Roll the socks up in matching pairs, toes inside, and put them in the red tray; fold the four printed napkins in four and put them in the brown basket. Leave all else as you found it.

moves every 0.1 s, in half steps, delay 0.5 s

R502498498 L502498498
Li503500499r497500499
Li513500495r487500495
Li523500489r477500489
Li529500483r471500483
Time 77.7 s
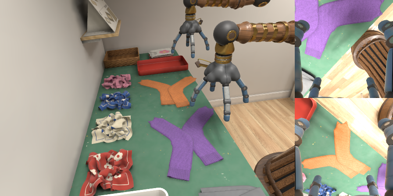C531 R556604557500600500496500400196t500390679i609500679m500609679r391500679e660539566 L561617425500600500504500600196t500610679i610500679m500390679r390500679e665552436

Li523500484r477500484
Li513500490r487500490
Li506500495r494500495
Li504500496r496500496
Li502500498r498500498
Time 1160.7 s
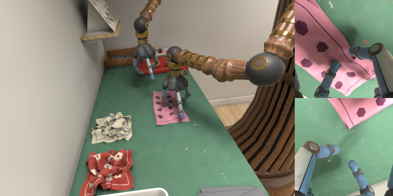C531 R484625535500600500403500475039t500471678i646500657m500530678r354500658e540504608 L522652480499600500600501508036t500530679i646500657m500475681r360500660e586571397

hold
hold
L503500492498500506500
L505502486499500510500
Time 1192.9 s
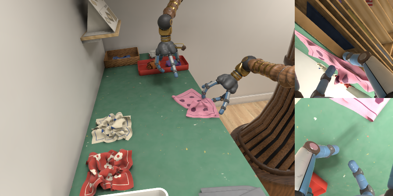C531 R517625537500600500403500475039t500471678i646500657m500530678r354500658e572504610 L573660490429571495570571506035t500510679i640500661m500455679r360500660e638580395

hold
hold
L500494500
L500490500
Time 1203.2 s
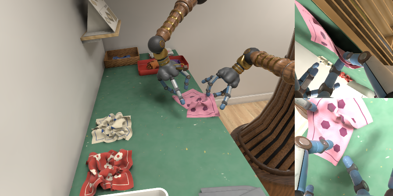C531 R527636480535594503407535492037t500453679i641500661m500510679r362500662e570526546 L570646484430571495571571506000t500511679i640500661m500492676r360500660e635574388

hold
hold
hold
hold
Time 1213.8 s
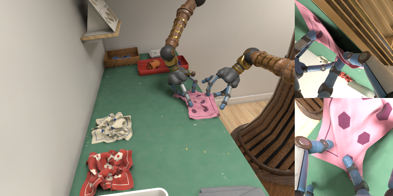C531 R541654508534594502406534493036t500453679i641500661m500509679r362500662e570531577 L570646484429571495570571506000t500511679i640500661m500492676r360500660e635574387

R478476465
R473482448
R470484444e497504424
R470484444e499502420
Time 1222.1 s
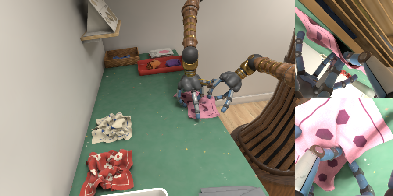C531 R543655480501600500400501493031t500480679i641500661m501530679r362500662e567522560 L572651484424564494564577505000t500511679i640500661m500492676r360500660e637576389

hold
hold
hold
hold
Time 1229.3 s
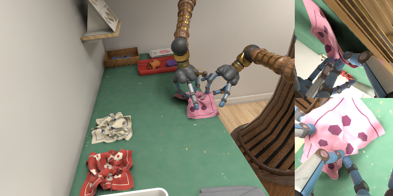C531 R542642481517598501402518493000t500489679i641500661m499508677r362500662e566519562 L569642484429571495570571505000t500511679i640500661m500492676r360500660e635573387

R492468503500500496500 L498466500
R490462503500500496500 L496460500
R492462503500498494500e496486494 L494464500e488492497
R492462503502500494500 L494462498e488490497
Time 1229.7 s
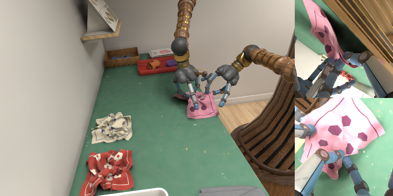C531 R542642481517598501402518493000t500489679i641500661m499508677r362500662e566519562 L569642483429571495570571505000t500511679i640500661m500492676r360500660e635573387

R490462501502500494500 L494462498e490492497
R492462501500500494500 L496462500e492494499
R490462503500500494500 L494462500e492494499
R486462503 L490462501e490492499
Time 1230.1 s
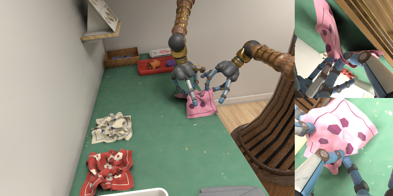C531 R540634481521598501403521492000t500489679i641500661m499508677r362500662e565516563 L567634483429571495570571505000t500511679i640500661m500492676r360500660e634572385

R484464501 L486464501
R484464501 L484464501
R482464499 L484464499
R482462499 L484464499
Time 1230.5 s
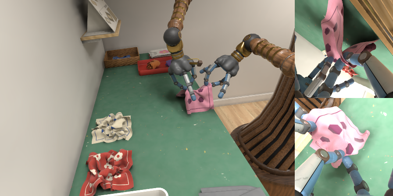C531 R537626481525597501404525493000t500489679i641500661m499508677r362500662e564512563 L566626483429571495570571505000t500511679i640500661m500492676r360500660e632570384

R484462501 L484464499
R484464501e497482488 L484464499
R484464501 L484464501
R482462499 L484464501e482490503
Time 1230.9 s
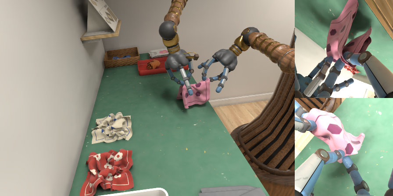C531 R533618481526597501404526493000t500489679i641500661m499508677r362500662e564509563 L562618482430571495571571505000t500511679i640500661m500492676r360500660e630569384

R484466499 L486464501e482488503
R492478501 L492478501
hold
hold
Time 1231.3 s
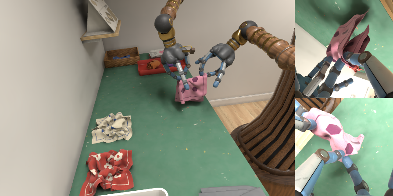C531 R529611481526597501404526493000t500489679i641500661m499508677r362500662e563504562 L558611482430571495571571505000t500511679i640500661m500492676r360500660e628567384

hold
hold
hold
hold
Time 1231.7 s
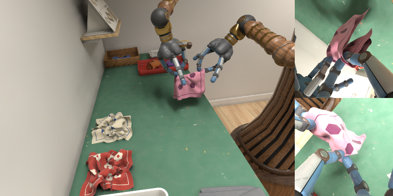C531 R526606480526597501404526493000t500489679i641500661m499508677r362500662e563502562 L556606482429571495570571505000t500511679i640500661m500492676r360500660e626566384

hold
hold
hold
hold
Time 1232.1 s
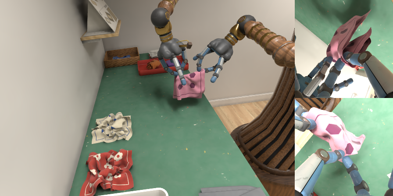C531 R526606480526597501404526493000t500489679i641500661m499508677r362500662e563502562 L556606482429571495570571505000t500511679i640500661m500492676r360500660e626566384

hold
hold
hold
hold
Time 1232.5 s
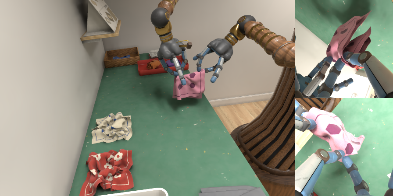C531 R526606480526597501404526493000t500489679i641500661m499508677r362500662e563502562 L556606482429571495570571505000t500511679i640500661m500492676r360500660e626566384

hold
hold
R503498484 L505498484
R502500464 L506500464
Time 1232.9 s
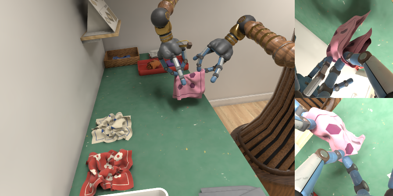C531 R526606480526597501404526493000t500489679i641500661m499508677r362500662e563502562 L556606482429571495570571505000t500511679i640500661m500492676r360500660e626566384

R503500456 L505500456
R503500454 L507500455
R503500456 L507500457e519476461
R503498460 L505500458e520474463
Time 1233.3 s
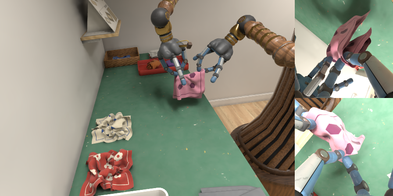C531 R526606479526597501404526493000t500489679i641500661m499508677r362500662e563502560 L556606480429571495570571505000t500511679i640500661m500492676r360500660e627565383

R501498460 L505500460e522476465
R501500460 L505498460e524476464
R501500458 L507500457e526476464
R502498462 L506500462e524478468
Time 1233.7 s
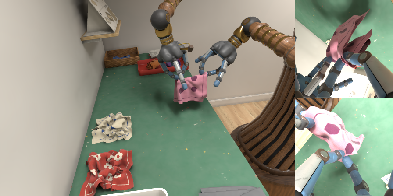C531 R526607468526597502404526493000t500489679i641500661m499508677r362500662e564505550 L557607470429570495570571505000t500511679i640500661m500492676r360500660e632561374

R505498478 L505498478
hold
R502498504 L502498504
hold
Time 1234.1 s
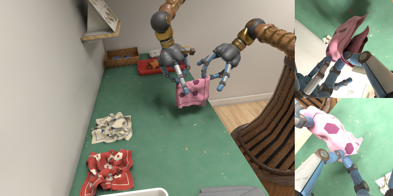C531 R526607459526597502404526493000t500489679i641500661m499508677r362500662e566507539 L557607461429570495570571505000t500511679i640500661m500492676r360500660e638556365

hold
R502498502 L502500502
R503506508 L503506508
R501514516 L501514514
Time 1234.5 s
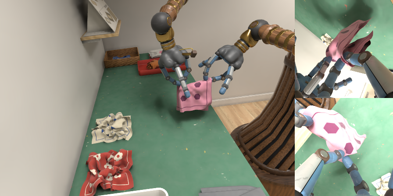C531 R526607456526597502404526493000t500489679i641500661m499508677r362500662e567507536 L558607457429570495570571505000t500511679i640500661m500492676r360500660e640554363

R499516520 L501518518
R499516518e502508496 L501518518
R501516516 L501516518
R503514518 L501516518
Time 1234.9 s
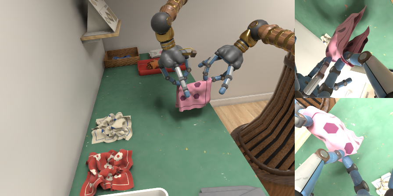C531 R526607456526597502404526493000t500489679i641500661m499508677r362500662e567507536 L558608458429571495570571505000t500511679i640500661m500492676r360500660e640555363

R502512524 L499512522
R500508530 L500508530
R498506536 L500506534e480514527
R500508536 L500508534e480514527
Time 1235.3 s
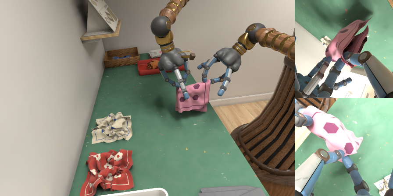C531 R525612459526597501404526493000t500489679i641500661m499508677r362500662e567509538 L557612461429571495570571505000t500511679i640500661m500492676r360500660e639558367

R500508534 L498508534e484516529
R500506532 L500508534e486518529
R498506532 L500506532500500500500e486516529
R500508534 L500506532e486516529
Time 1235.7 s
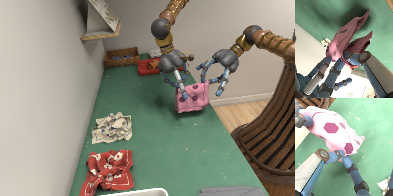C531 R525614465526597501404526493000t500489679i641500661m499508677r362500662e566510544 L557614467429571495570571505000t500511679i640500661m500492676r360500660e636561372

R500508534 L500506534e486516529
R500506534 L500508534e488516529
R500508534 L500510536e488516531
R498508538 L498510536e488516533
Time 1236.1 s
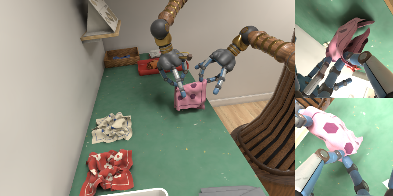C531 R525616472526597501404526493000t500489679i641500661m499508677r362500662e565510550 L556617474429571494570571506000t500511679i640500661m500492676r360500660e633565378

R500510538 L498508538e486516535
R498510538 L500508538
R498510538 L500510538
R500508538 L498510536
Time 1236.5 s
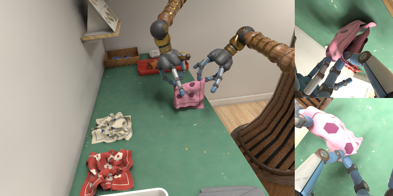C531 R524619479526597501404526493000t500489679i641500661m499508677r362500662e564510556 L556619481430571494571571506000t500511679i640500661m500492676r360500660e630569384

R500508538 L498508536
R498510538e501502518 L500510536
R498510536 L500510538
R498508536 L498510536
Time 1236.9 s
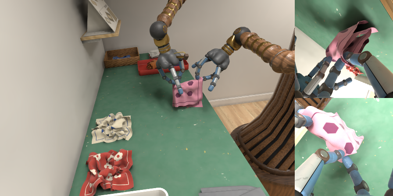C531 R523621487526597501404526493000t500489679i641500661m499508677r362500662e564511563 L555621489430571494571571506000t500511679i640500661m500492676r360500660e628573392

R500508536 L500508536e488510533
R500508534 L500506534e488506529
R500508532 L500506532e490508529
R500506530 L500508530e494508528
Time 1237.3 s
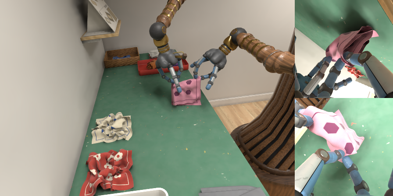C531 R523624495526597501404526492000t500489679i641500661m499508677r362500662e564511569 L554624497430571494571571506000t500511679i640500661m500492676r360500660e626576400

R498506532 L500508532e494508530
R498506532 L498506532e494506530
R500508532 L500508530e494508528
R500506532 L500508530e494506528
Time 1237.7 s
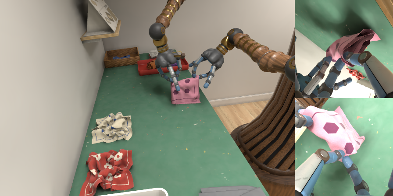C531 R522626503526597501404526492000t500489679i641500661m499508677r362500662e565512575 L554626505430571494571571506000t500511679i640500661m500492676r360500660e624578407

R500506530 L500506532
R500506528 L500506528
R501504518 L501504516
L502500506
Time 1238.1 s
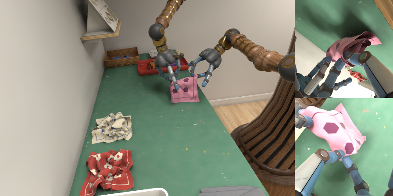C531 R522628510526597501404526493000t500489679i641500661m499508677r362500662e565513580 L553628512430571494571571506000t500511679i640500661m500492676r360500660e623580414

hold
hold
L502498498
hold
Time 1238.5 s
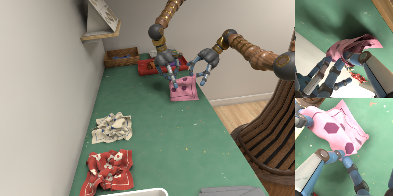C531 R521629516526597501404526493000t500489679i641500661m499508677r362500662e566513584 L553629518430571494570571505000t500511679i640500661m500492676r360500660e623581420

L502498498
hold
L502498498
L502498498
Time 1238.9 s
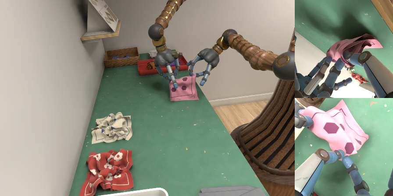C531 R521629516526597501404526493000t500489679i641500661m499508677r362500662e566513584 L553629518429571495570571505000t500511679i640500661m500492676r360500660e623581420

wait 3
R501506510 L501506510
R499514522 L499514522
R500518528 L502518528
R502518528e502510504 L500518528
R502518528 L500516528
R500516526 L502516526e492500527
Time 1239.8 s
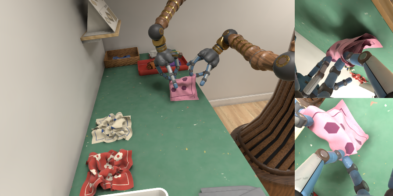C531 R521630516526597501404526493000t500489679i641500661m499508677r362500662e566514584 L553629517429571495570571505000t500511679i640500661m500492676r360500660e623582420

R500518526 L502516524e492498525
R500518526 L500518524e494500524
R500516526 L500518526e496502526
R500516524 L500516526e496500526
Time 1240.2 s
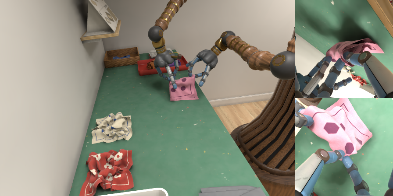C531 R521634522526597501404526493000t500489679i641500661m499508677r362500662e567515587 L552634524430571494571571505000t500511679i640500661m500492676r360500660e623583427

R501514522 L501514522e496500524
R501512520 L501512518
R501512518 L501512518
R501512518 L499512518
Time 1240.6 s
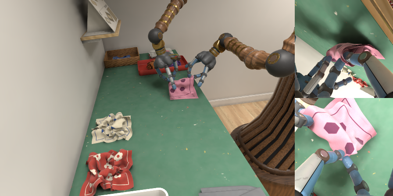C531 R521638528526597501404526493000t500489679i641500661m499508677r362500662e568518590 L552638529429571494570571506000t500511679i640500661m500492676r360500660e621583432

R501512518 L501512518
R499510518 L501512518
R499512518 L501512518
R501512516 L501510516
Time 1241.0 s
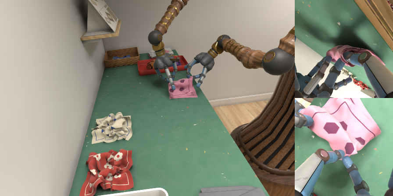C531 R520642533526597501404526492000t500489679i641500661m499508677r362500662e570520592 L551642535429571494570571505000t500511679i640500661m500492676r360500660e621583437

R503506510 L501506508
hold
hold
hold
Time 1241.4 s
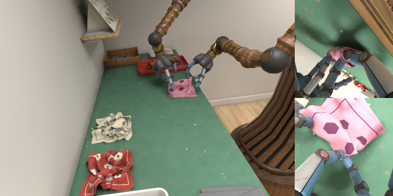C531 R520645538526597501404526493000t500489679i641500661m499508677r362500662e571522594 L551645539429571494570571506000t500511679i640500661m500492676r360500660e621584442

hold
L502498500
R502498496
hold
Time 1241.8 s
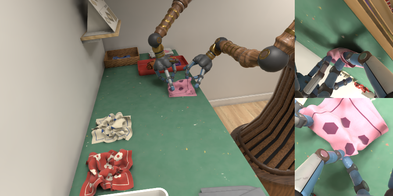C531 R520646540526597501404526493000t500489679i641500661m499508677r362500662e571523594 L551646541429571494570571505000t500511679i640500661m500492676r360500660e621584443

hold
hold
hold
hold
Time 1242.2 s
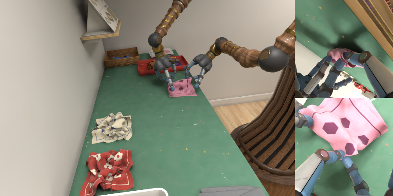C531 R520646539526597501404526493000t500489679i641500661m499508677r362500662e571523594 L551646541429571494570571505000t500511679i640500661m500492676r360500660e621584443

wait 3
R502500506 L502502506
R501506514 L501506514
R501508520e502506498 L501508518e489492523
R501508518 L501508518e489492521
R499506518 L499508516
R501508516 L501506516
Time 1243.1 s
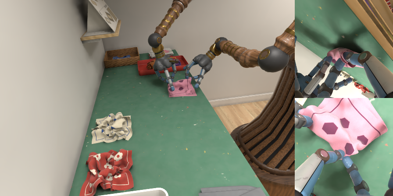C531 R520647539526597501404526493000t500489679i641500661m499508677r362500662e571523594 L551646541429571494570571505000t500511679i640500661m500492676r360500660e621583444

hold
hold
L502498498
hold
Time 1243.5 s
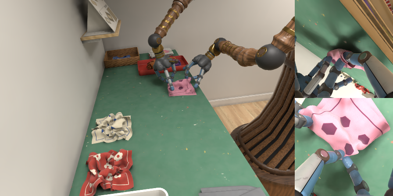C531 R519649543526597501404526493000t500489679i641500661m499508677r362500662e572524596 L551649545429571494570571505000t500511679i640500661m500492676r360500660e619582449

Lm500493501
hold
Lm500493501
Lm500493500
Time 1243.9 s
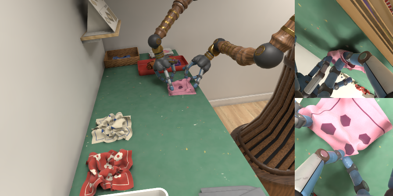C531 R519650545526597501404526493000t500489679i641500661m499508677r362500662e572524596 L551649547429571494570571505000t500511679i640500661m500492676r360500660e619582450

Lm500493500
Lm500492501
Lm500489503
Lm500491502
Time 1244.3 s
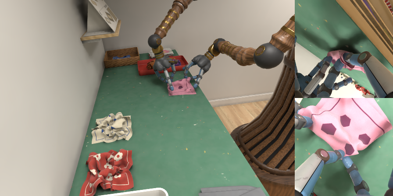C531 R519650545526597501404526493000t500489679i641500661m499508677r362500662e572524596 L551649547429571494570571505001t500507677i640500661m500486676r360500660e619582450

hold
hold
hold
hold
